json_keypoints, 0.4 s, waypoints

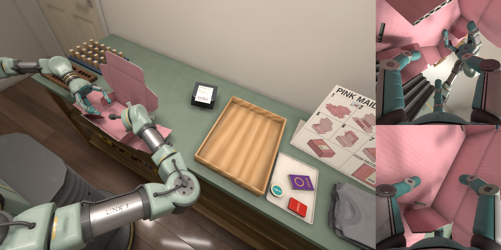R 544 -78 38, 42 49 -76, 88 -4 47, 93, tips 0 -48 145, 47 27 147, -52 33 146. L 467 55 91, -13 -88 -46, 91 -29 31, 84, tips 0 50 147, 43 -24 147, -44 -26 147. Base. Camera 198 -498 680, 54 25 -80, 50 -87 7
{"right": {"points": [493.1, -136.7, 129.6, 494.2, -75.7, 11.9, 593.7, -79.9, 64.6], "thumb": [0.0, -47.6, 144.9], "index": [46.7, 27.0, 146.7], "middle": [-51.7, 33.3, 146.3]}, "left": {"points": [482.7, 160.3, 145.3, 514.1, 39.3, 106.6, 419.8, 70.0, 74.6], "thumb": [0.0, 50.4, 146.7], "index": [42.7, -23.8, 146.6], "middle": [-44.0, -25.7, 146.7]}, "base": [0.0, 0.0, 0.000]}

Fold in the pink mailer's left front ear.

{"right": {"points": [492.7, -134.8, 117.2, 494.8, -73.6, -1.2, 596.3, -79.1, 54.6], "thumb": [0.0, -56.3, 146.4], "index": [47.0, 26.7, 146.7], "middle": [-49.8, 28.2, 146.9]}, "left": {"points": [483.2, 150.7, 136.8, 504.9, 27.7, 98.2, 413.4, 65.2, 66.7], "thumb": [0.0, 51.1, 146.9], "index": [42.4, -25.8, 146.6], "middle": [-44.4, -25.6, 147.0]}, "base": [0.0, 0.1, 0.000]}
